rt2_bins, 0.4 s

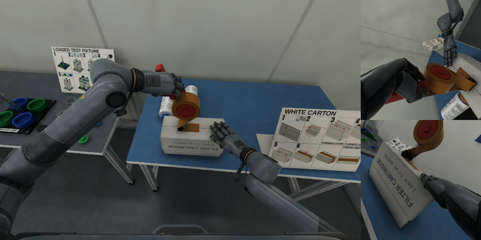R 461 -187 897, 36 15 -92, 84 38 39, 28, tips 58 103 74, 33 143 97, 6 153 101, -22 144 97. L 535 31 1150, 59 -26 -76, 10 96 -25, 16, tips 18 -29 124, 25 -62 125, 6 -61 124, -14 -59 120. Base. Head 0 52. Camera 123 1 1516, 62 0 -78, 0 -100 0

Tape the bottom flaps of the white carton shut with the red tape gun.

0 128 128 128 128 128 128 219 128 128 128 128 128 128 128 128 128 128 128 128 131 164 128 128 128 128 253 128 128 128 128 128 128 128 128 128 128 128 128 128 128 128 128 128
